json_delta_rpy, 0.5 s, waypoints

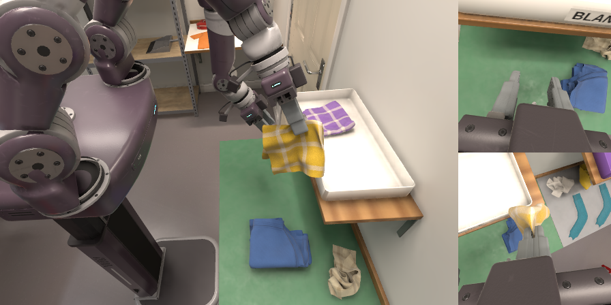R 489 -78 1306, 41 -36 -84, -21 -93 30, 3. L 468 153 1103, 59 -6 -81, -11 -99 0, 42. Base. Camera 363 -461 1653, -4 68 -73, 100 -2 -7

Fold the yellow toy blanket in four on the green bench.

{"right": {"position": {"x": 104.3, "y": -3.8, "z": 10.6}, "rotation": {"roll": -0.8, "pitch": -0.8, "yaw": 2.1}, "grip": 0.02}, "left": {"position": {"x": 0.6, "y": -0.2, "z": -0.3}}}
